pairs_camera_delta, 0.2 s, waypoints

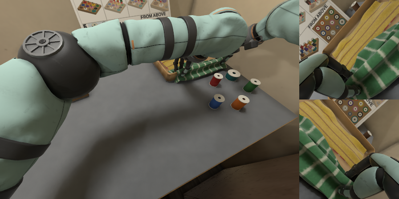R 293 -163 476, 1 60 80, -40 -73 55, 6, tips 12 28 105, 18 46 107, 3 47 107. L 118 -103 431, 0 60 80, 40 73 -55, 5, tips 13 -28 106, 19 -46 106, 3 -46 107. Base. Head 0 28. Camera 314, 0 -60 -80

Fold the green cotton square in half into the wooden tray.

R: position x=+0 y=-2 z=-3 grip=-6 thumb thumb_x=+0 thumb_y=+6 thumb_z=-2 index index_x=-1 index_y=-5 index_z=-2 middle middle_x=+0 middle_y=-4 middle_z=-3 | L: position x=+0 y=-2 z=-4 rotation rx=+0.0 ry=+0.0 rz=+0.0 grip=-5 thumb thumb_x=+0 thumb_y=-7 thumb_z=-2 index index_x=-1 index_y=+5 index_z=-2 middle middle_x=+0 middle_y=+4 middle_z=-2 | base forward=+0 left=+0 turn_left=+0.0
